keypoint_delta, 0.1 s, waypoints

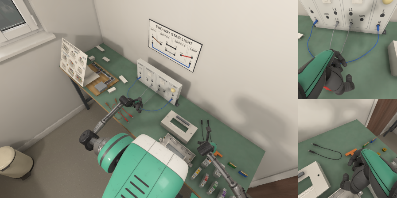R 370 971 367, -18 86 48, 96 26 -10, 14, tips 18 27 107, 17 68 108, 6 44 74, -10 40 66, -21 39 59. L -35 1053 669, 41 87 -26, -17 -21 -96, 14, tips 17 -27 107, 17 -67 108, 6 -44 74, -10 -40 66, -22 -39 59. Base. Camera 1146, 2 80 59, 100 -2 0

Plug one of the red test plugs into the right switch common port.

R500500500496499500504501499t500499501i500500500m500500499r500500499l500500500 L444512497474507490496502493t500500500i500499500m500500499r500500500l500500500 B500500500
